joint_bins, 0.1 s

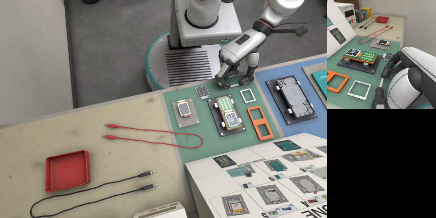R joints -27 -10 141 -79 64 144, 508 24 -1, 53 5 -85, 12 -99 2, 18, tips 24 40 154, 25 94 157, 9 64 89, -14 61 79, -31 59 72. Torso joints 301. Camera 797 -280 605, -35 5 -94, 11 99 1

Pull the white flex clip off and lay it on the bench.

128 125 127 130 130 123 36 128 128 128 128 128 128 128 128 128 129 128 128 127 128 128 128
